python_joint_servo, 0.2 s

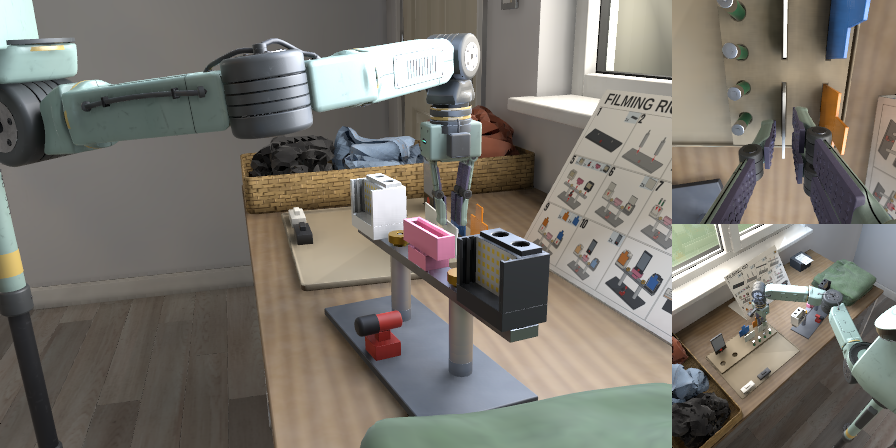R joints 39 95 -88 79 -85 92 -48, 825 5 87, 0 0 -100, 100 -3 0, 16. Torso joints 603. Base. Camera 464 -927 376, 17 94 -29, 98 -19 -5
arm.servo_j([0.682, 1.659, -1.542, 1.375, -1.490, 1.614, -0.844])
arm.gripper.move(0.016)
torso.move(0.603)
base.move(0.000, 0.000, 0.000)

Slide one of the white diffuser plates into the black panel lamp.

arm.servo_j([0.684, 1.647, -1.552, 1.381, -1.500, 1.601, -0.841])
